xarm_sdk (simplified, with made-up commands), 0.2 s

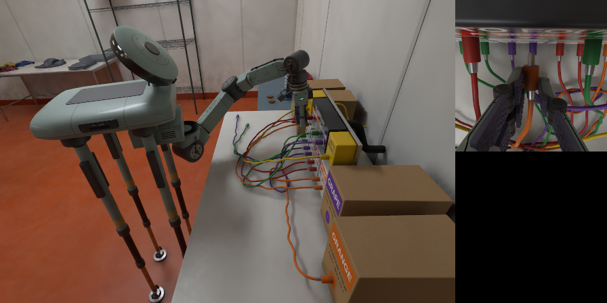R 716 -104 216, 17 -4 -98, -27 -96 0, 16. Base. Camera 302 -917 682, 9 82 -56, 98 -16 -8
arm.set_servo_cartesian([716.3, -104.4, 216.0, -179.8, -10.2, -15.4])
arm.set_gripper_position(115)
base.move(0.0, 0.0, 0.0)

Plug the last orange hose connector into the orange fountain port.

arm.set_servo_cartesian([721.0, -106.1, 213.4, -179.8, -10.5, -15.6])
arm.set_gripper_position(2)
base.move(0.1, 0.0, 0.0)
